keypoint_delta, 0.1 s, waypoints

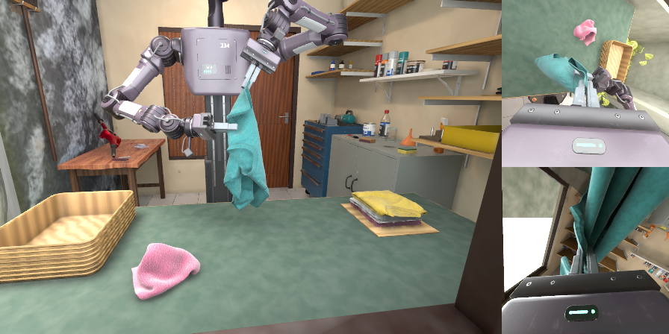R -53 98 820, 99 0 -14, 12 48 87, 5. L -14 -33 819, -44 87 -23, -86 -48 -17, 3. Base. Camera 453, 0 27 96, 100 0 0

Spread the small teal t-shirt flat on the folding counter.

R500500500499498496500503504 L500500500496498499504502501 B500500500
